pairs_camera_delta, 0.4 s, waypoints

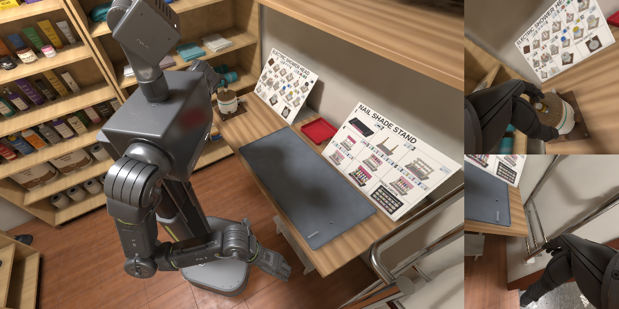R 126 352 722, 11 65 75, 96 14 -26, 81, tips 13 -10 103, 18 89 104, 3 90 105, -11 90 102, -24 88 86. L -61 -367 1271, 11 64 76, -68 60 -41, 59, tips 13 -4 105, 20 -75 105, 6 -75 106, -8 -33 55, -18 -33 50. Base. Camera 925, -11 -65 -75

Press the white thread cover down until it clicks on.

R: position x=+0 y=+0 z=+0 rotation rx=+0.0 ry=+0.0 rz=+0.0 thumb thumb_x=+0 thumb_y=+0 thumb_z=+0 | L: position x=-11 y=+26 z=-39 rotation rx=-0.7 ry=+0.3 rz=-0.4 grip=+1 thumb thumb_x=+0 thumb_y=+1 thumb_z=+0 index index_x=+0 index_y=-1 index_z=+0 middle middle_x=+0 middle_y=+0 middle_z=+0 ring ring_x=+0 ring_y=+0 ring_z=+0 little little_x=+0 little_y=+0 little_z=-1 | base forward=+0 left=+0 turn_left=+0.0
